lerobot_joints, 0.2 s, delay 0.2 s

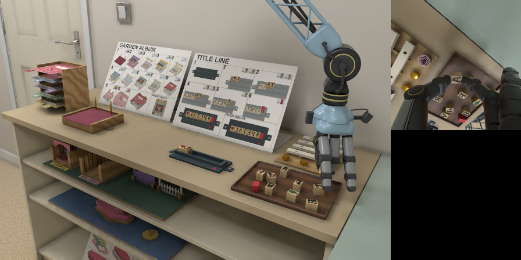R joints -5 96 -42 61 68 45 74, 806 -221 866, 1 0 -100, -57 -82 -1, 20, tips 0 -22 175, 30 110 169, 0 21 177, -30 113 166. Torso joints 898. Camera 34 -736 1302, 53 77 -37, 83 -56 2
{"j1.pos": -4.8, "j2.pos": 95.9, "j3.pos": -41.6, "j4.pos": 61.1, "j5.pos": 68.3, "j6.pos": 45.4, "j7.pos": 74.5, "grip.pos": 13, "thumb_x.pos": 0.0, "thumb_y.pos": -22.1, "thumb_z.pos": 175.3, "index_x.pos": 30.3, "index_y.pos": 109.8, "index_z.pos": 169.1, "middle_x.pos": 0.0, "middle_y.pos": 21.2, "middle_z.pos": 177.4, "ring_x.pos": -30.3, "ring_y.pos": 112.7, "ring_z.pos": 166.4, "t1.pos": 898.1}

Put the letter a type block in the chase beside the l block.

{"j1.pos": -13.7, "j2.pos": 89.2, "j3.pos": -38.2, "j4.pos": 77.6, "j5.pos": 73.6, "j6.pos": 40.0, "j7.pos": 77.2, "grip.pos": 4, "thumb_x.pos": 0.0, "thumb_y.pos": -7.6, "thumb_z.pos": 169.6, "index_x.pos": 30.3, "index_y.pos": 108.0, "index_z.pos": 169.9, "middle_x.pos": 0.0, "middle_y.pos": -1.2, "middle_z.pos": 168.1, "ring_x.pos": -30.3, "ring_y.pos": 99.4, "ring_z.pos": 174.6, "t1.pos": 896.9}
